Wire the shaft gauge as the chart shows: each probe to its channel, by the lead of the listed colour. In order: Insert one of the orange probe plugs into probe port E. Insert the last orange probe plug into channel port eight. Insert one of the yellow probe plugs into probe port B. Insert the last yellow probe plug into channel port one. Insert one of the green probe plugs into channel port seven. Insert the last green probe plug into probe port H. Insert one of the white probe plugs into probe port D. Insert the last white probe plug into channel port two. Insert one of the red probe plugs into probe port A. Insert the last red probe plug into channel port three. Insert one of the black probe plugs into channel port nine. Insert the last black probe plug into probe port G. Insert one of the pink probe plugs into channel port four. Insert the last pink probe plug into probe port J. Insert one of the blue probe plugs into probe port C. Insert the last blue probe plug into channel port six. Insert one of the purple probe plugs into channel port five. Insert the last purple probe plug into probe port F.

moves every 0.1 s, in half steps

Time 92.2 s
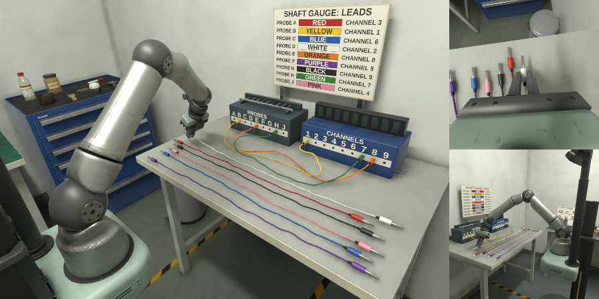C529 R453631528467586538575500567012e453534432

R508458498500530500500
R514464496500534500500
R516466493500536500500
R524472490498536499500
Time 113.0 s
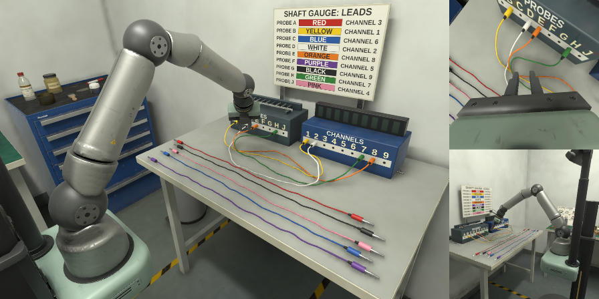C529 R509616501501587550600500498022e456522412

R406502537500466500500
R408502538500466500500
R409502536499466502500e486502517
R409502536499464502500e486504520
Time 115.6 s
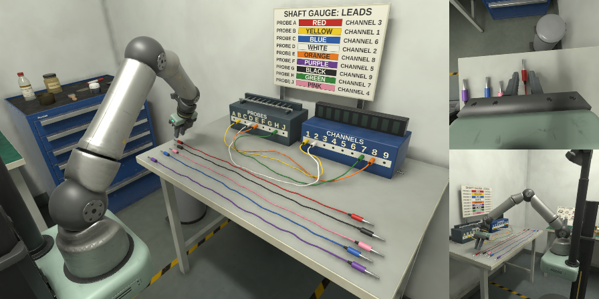C529 R441631528464587535570500572022e449532433

R500538500
R500534500
R500524500
R500516500
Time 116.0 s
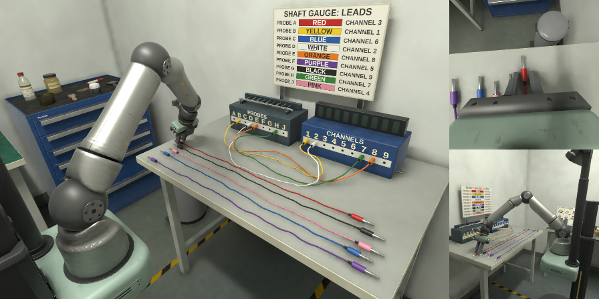C529 R441640528464587534569500572022e451536435

hold
hold
R500500500500500500478
hold
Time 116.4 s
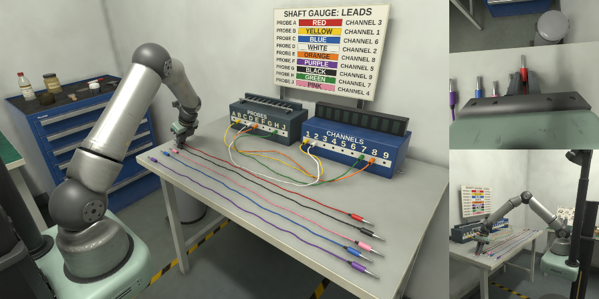C529 R441640528464587534569500572017e451536436

hold
hold
R498498499
R498490499
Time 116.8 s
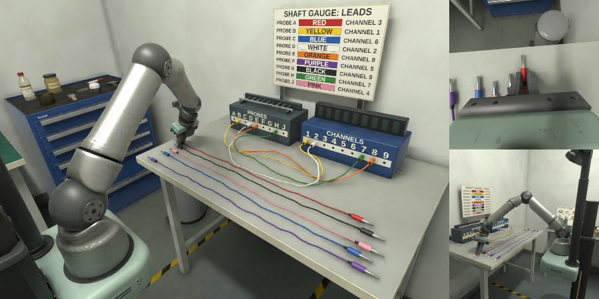C529 R441640528464587534569500572012e451536436

R499480502500502500500
R502466501500508500500
R500456500500514500500
R503456499500524500500
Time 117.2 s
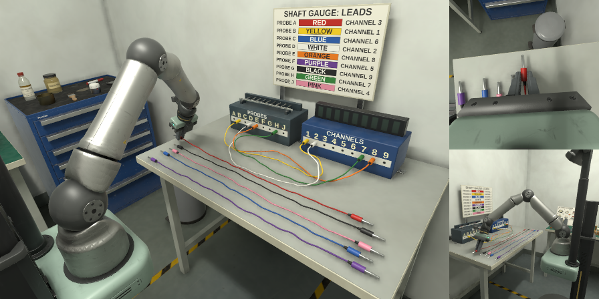C529 R441633528466587537573500568012e448532433

R504464500500532500500
R509468500500534500500
R511470501500534500500
R516474500500536500500
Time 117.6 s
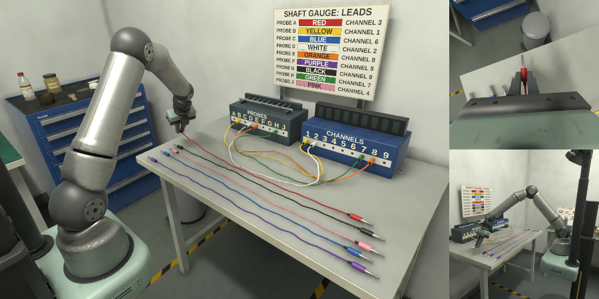C529 R442627529475587543586500551012e442525429

R520476502500536500500
R524480502500534500500
R529484502500534500500
R530490501500536500500
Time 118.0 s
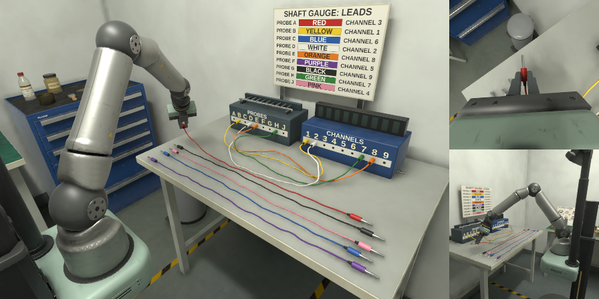C529 R448622529489587549597500523012e435521427

R530494501500536500500
R531498502500534500500
R532502500500534500500
R532502500498536499500
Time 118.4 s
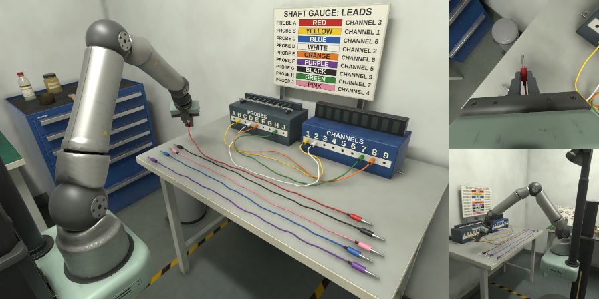C529 R455621529502587550600501496012e429521428

R531504502498536499500
R531504502501536498500
R532504500501536498500e456510521
R531502502500534500500e454514525
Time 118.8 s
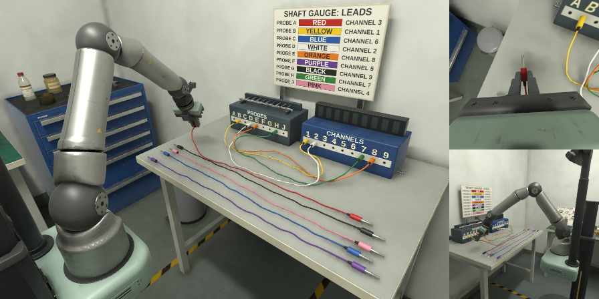C529 R461622529514587548596500472012e420522432

R530504503500534500500e458518525
R531504502500536500500
R532504500500536500500
R531502502501532498500
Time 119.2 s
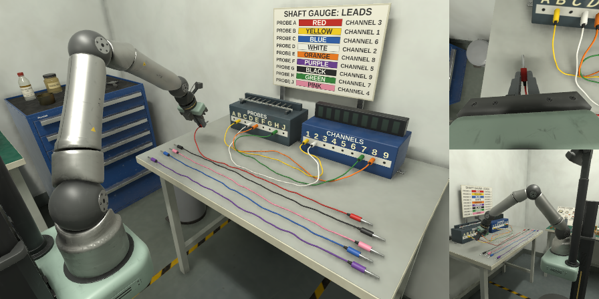C529 R468622529526587543585501447012e412527437

R530502501499528497500
R530504503498520499500
R534506505500514500500
R528504507500508500500
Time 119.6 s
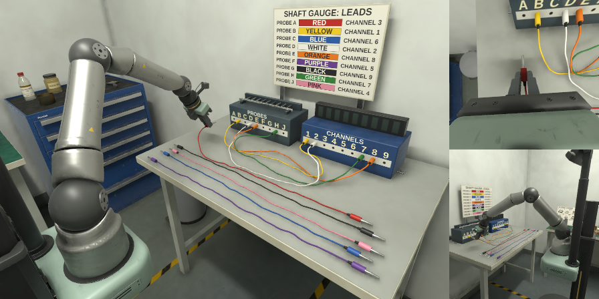C529 R476623530534587536573500431012e410532442

R517504507
hold
R503500502
hold
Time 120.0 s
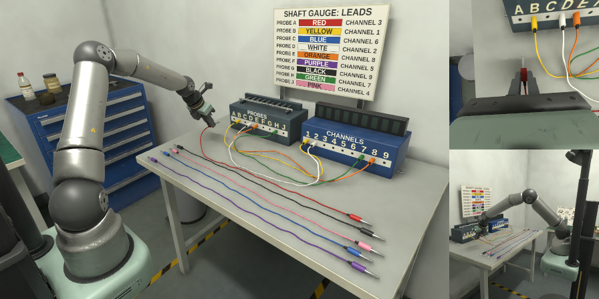C529 R478624531535587536572500431012e411533443

hold
hold
R505500507
R514500515
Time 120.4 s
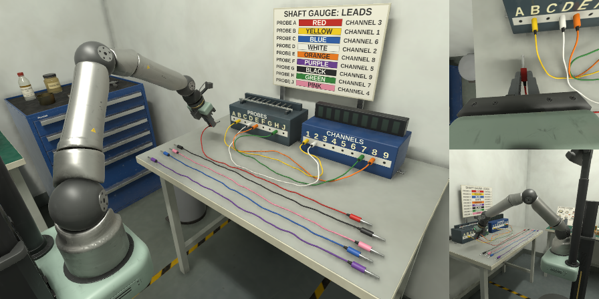C529 R479623532535587536572500431012e411533444

R527502529
R537500539
R543502545
R543504542
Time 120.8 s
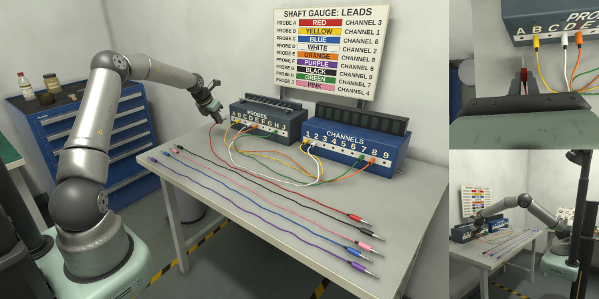C529 R487624541535587535572499431012e417540449

R533514535
R525520525
R517520519
R514516515
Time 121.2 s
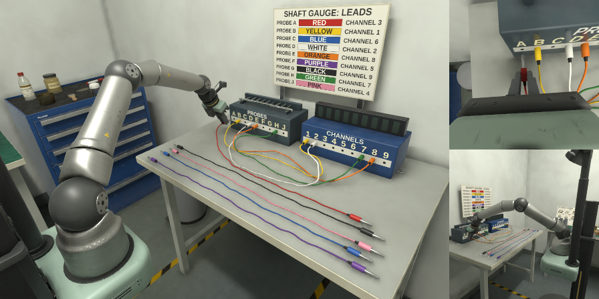C529 R492628546535587535572500431012e423548454

R514508515
R516504516
R517500519
R517500519
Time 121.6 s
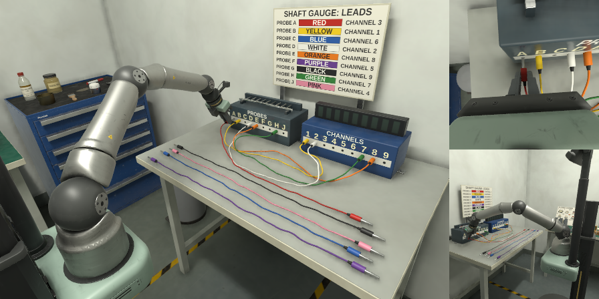C529 R496629550535587536572500431012e427553456

R517500519
R515500518
R516500516503500499500
R516500516
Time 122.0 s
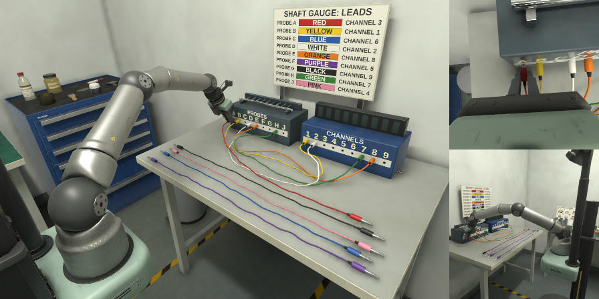C529 R498629552534587535572500430012e430557458

R517500519
R514500515
R513500514
R513500514
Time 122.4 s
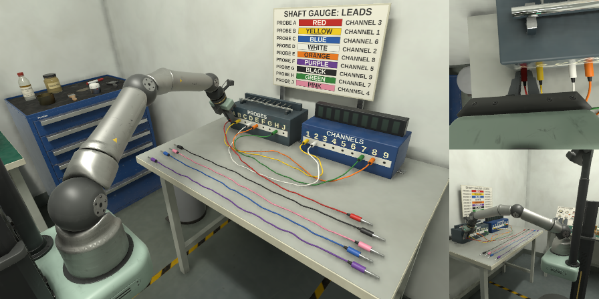C529 R500629554534587535572500430012e432560458

R510500510
R505500507
R501500503
R498500499
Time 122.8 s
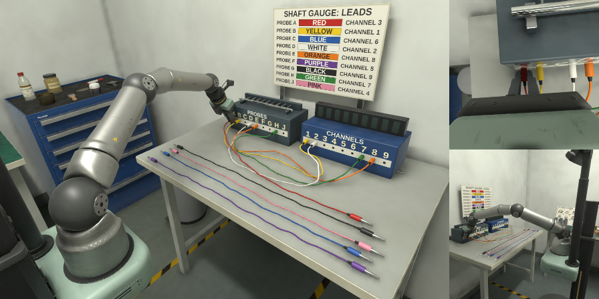C529 R500629554534587536572500430012e432559458

R498500499
hold
hold
R498500499500500500510
hold
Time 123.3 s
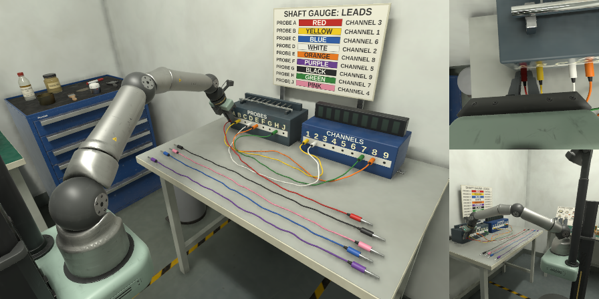C529 R500629554535586536572500430012e431558458

hold
hold
R499494497
R496486495
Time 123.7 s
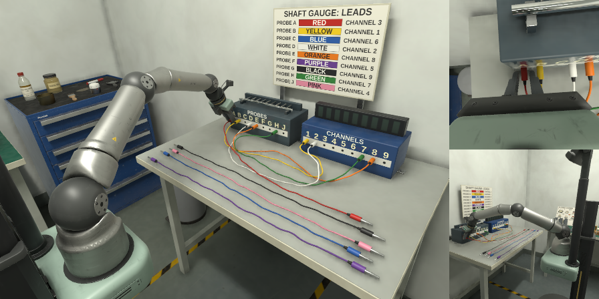C529 R499628553535586536572500430022e431557458

R492470491
R487454481498502499500
R495444460500504500500
R511452435500508500500
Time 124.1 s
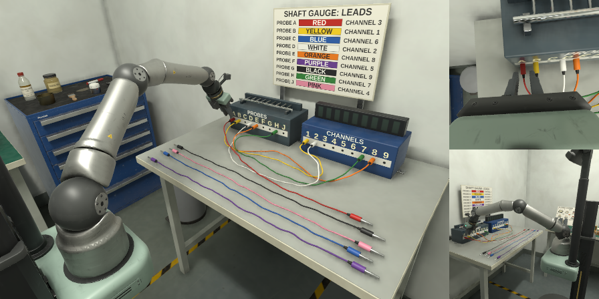C529 R497621550535586536571500430022e427549454

R531468416499516502500e480442466
R543490407499522502500
R551500405498526499500
R554502404498528499500
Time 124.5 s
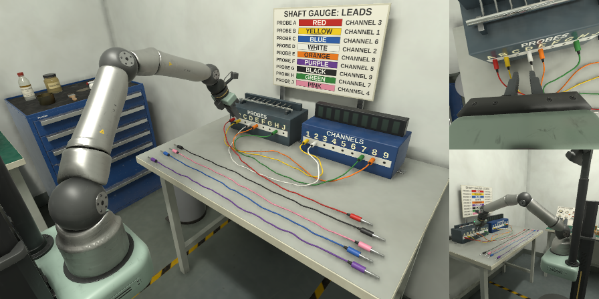C529 R506615529540586530559500419022e424538447

R553502406500530500500
R555502402500532500500
R554502404500532500500
R554502404499532502500
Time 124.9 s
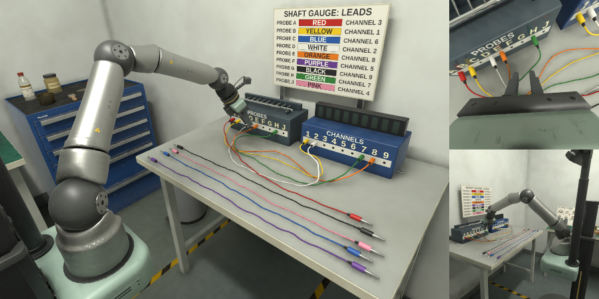C529 R518616508546586520539501408022e425533443

R554502404497530501500
R553502406498530499500e505500496
R551502405500530500500e507502499
R551502405500532500500e514500499
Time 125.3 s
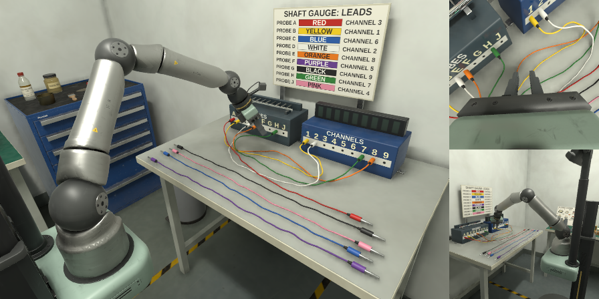C529 R530616486549587509517501401022e427532441

R554502404498532499500e522502498
R554502404498530499500e526506499
R554502404500530500500e528508500
R554502404500530500500
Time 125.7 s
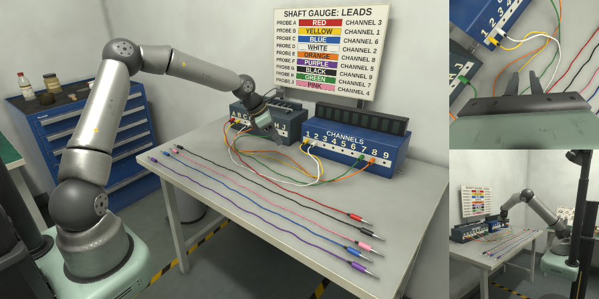C529 R542616465550587497493500400022e432533441

R550504407500530500500
R551502405500532500500
R553502406500532500500
R553502406500530500500
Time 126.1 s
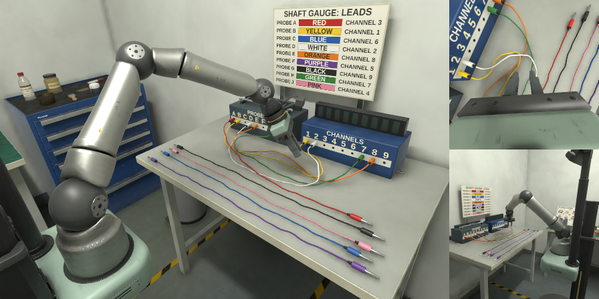C529 R553617444548587485469500405022e441535440

R553500406500530500500
R551500405498530499500
R552502408498530499500
R550502407500530500500
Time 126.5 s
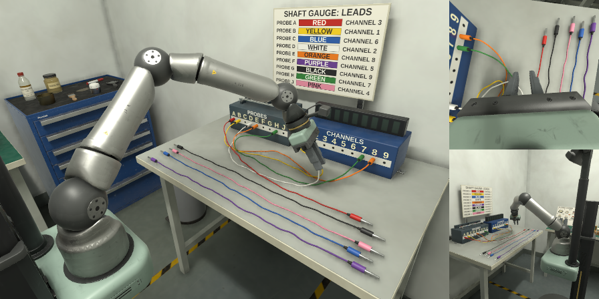C529 R564617423543586474448500414022e453540438

R553502406500528500500
R553502406500524500500e563530478
R549510413500518500500e559530476
R539524426500512500500
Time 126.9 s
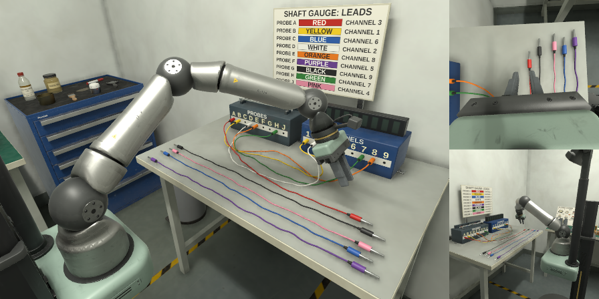C529 R576618403537587467433500425022e467546433

R528536447500506500500
R517544470
R509540489
R502528497
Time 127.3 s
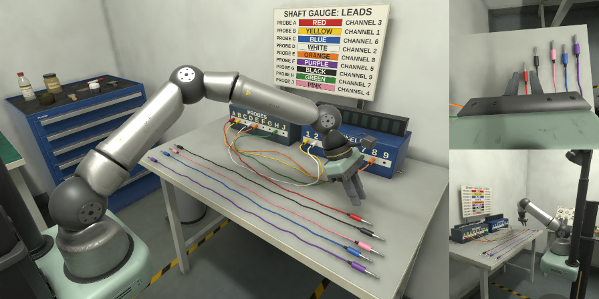C529 R580627395536587466431500427022e473551430

R500516500500502500500
hold
hold
hold
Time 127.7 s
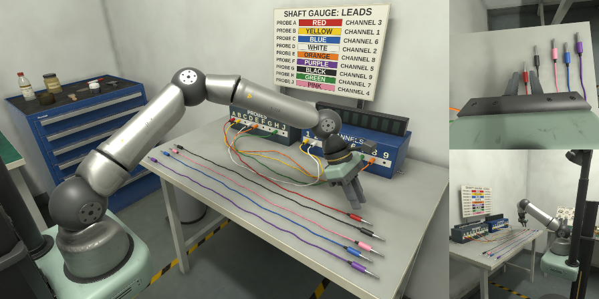C529 R580629395536587465431500428022e474552431

hold
hold
R497506501
R497514501
R496526503
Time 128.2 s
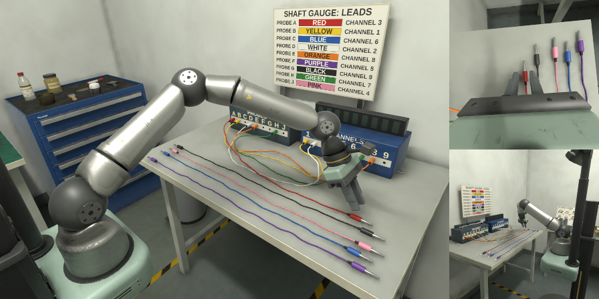C529 R580631395536587465431500428022e474552431

R497536501
R497538501
R498534499
R500524500
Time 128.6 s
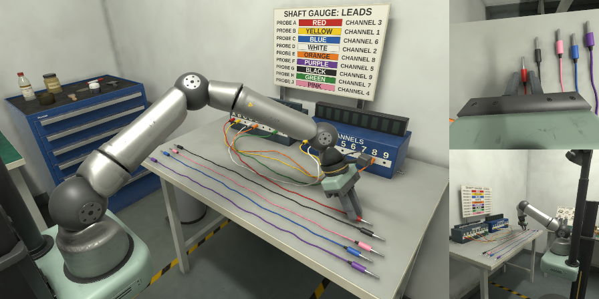C529 R579639395536587465431500428022e475556432

R500516500
hold
hold
R500500500500500500478
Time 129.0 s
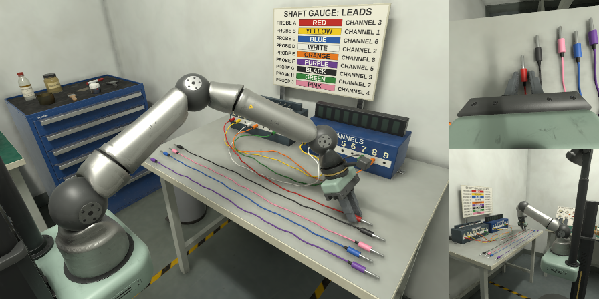C529 R579640395536587465431500428022e476557432

hold
hold
hold
R500498500
R500490500
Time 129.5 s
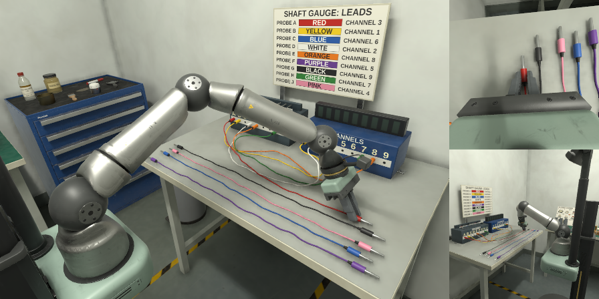C529 R579640395535587465431500428012e476556432

R500478500
R500460500501494498500
R498444503500486500500
R495440509500478500500
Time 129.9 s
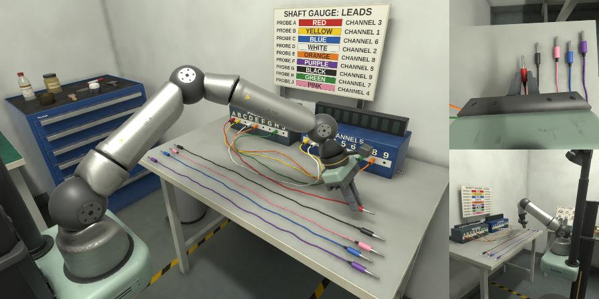C529 R579630396538587468436500423012e473551430

R494448515498470499500
R492456523498466499500
R489466533500466500500
R486476538502464501500e475456479
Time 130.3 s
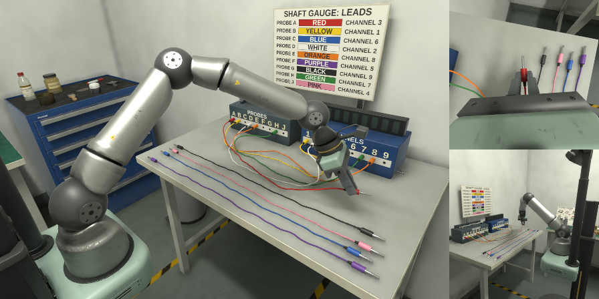C529 R577621402546586479458500409012e467539425

R484484541502464501500e476460477
R482494545500464500500
R482500545500464500500
R482502545500466500500
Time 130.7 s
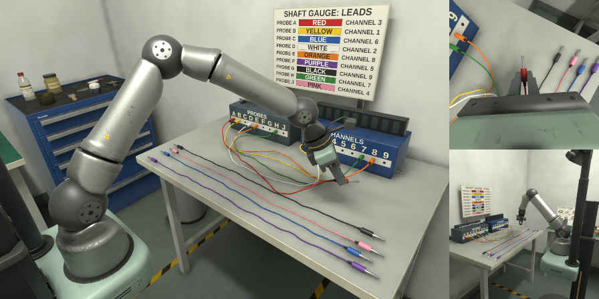C529 R573620411550587492484500401012e463531420

R482502545500466500500
R481504547500464500500
R482502545502464501500
R482502545502464501500
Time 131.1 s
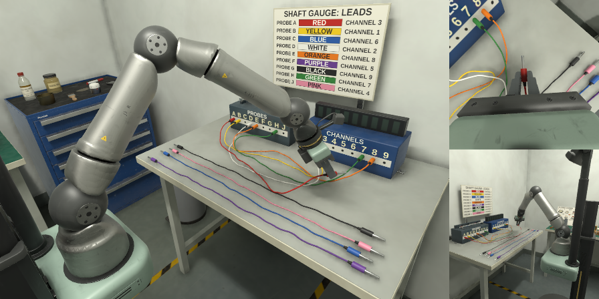C529 R569621420550587504508500400012e461525413

R482504545500464500500
R483504546500464500500
R481504547500464500500
R482502545500466500500
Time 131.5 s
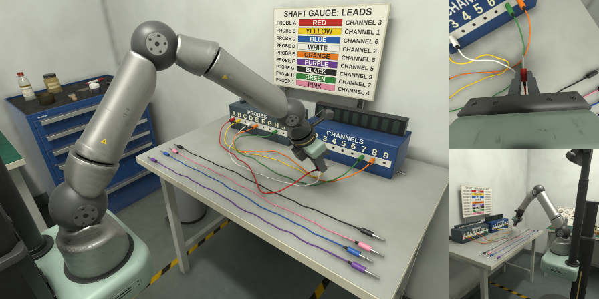C529 R565622432547586519538500408012e462522406

R482502545502466501500
R482502545502464501500
R482502545500464500500
R481502547500468500500
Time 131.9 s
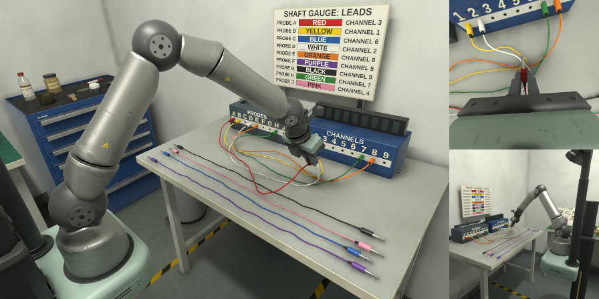C529 R561622440541586529559500419012e465522401

R482504548500472500500
R485504547500480500500
R487506543500488500500
R493506533500494500500
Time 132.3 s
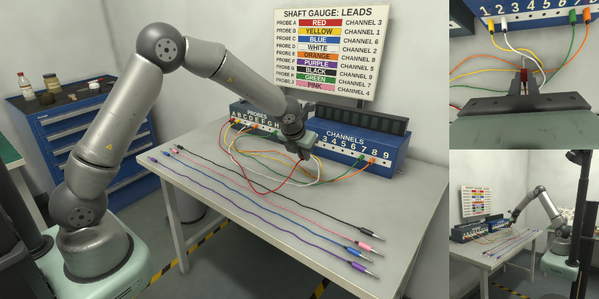C529 R557623451535587536571500430012e467523401

R503502520
R504500509
hold
hold
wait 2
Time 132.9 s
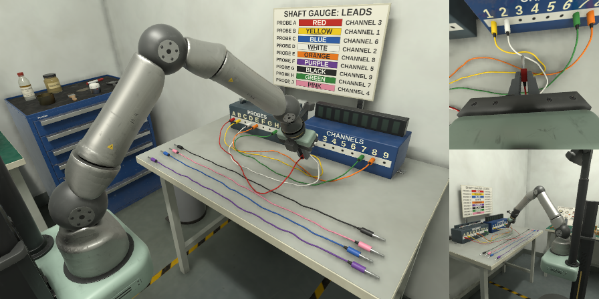C529 R558624453535587536572500430012e467524402

R508500507
R516500516
R528502527
R538500538
